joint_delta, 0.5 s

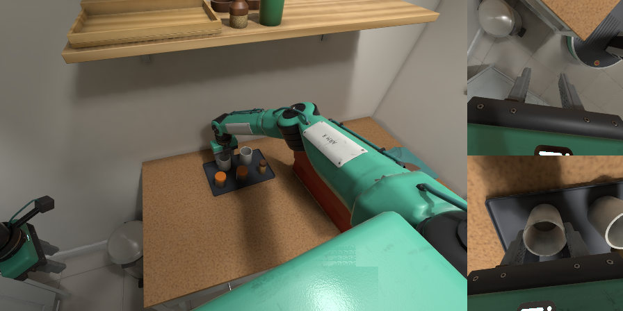R joints 72 18 -114 39 102 -58 22, 741 -259 61, 0 0 -100, -1 -100 0, 57. L joints 54 67 -68 126 74 -82 -13, 445 289 273, 4 -11 -99, -94 -35 1, 44. Torso joints 833. Base. Head -24 48. Camera 128 -31 822, 61 -27 -75, -41 -91 0

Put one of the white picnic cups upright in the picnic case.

R593562475638502469560491 L501500500501501499500500 B500500500 E500501
